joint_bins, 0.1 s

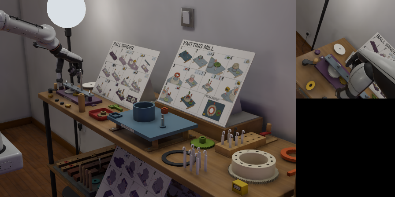R joints -26 -2 113 -28 40 13, 569 222 84, 1 -5 -100, 98 22 0, 63, tips 21 7 177, 21 121 178, 9 62 105, -14 57 94, -30 55 84. Torso joints 289. Base. Camera -296 -1737 638, 54 79 -30, 82 -57 -2

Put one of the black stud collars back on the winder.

131 125 130 142 128 105 89 128 129 128 128 125 123 128 128 128 128 128 128 128 128 128 128 128 128 128
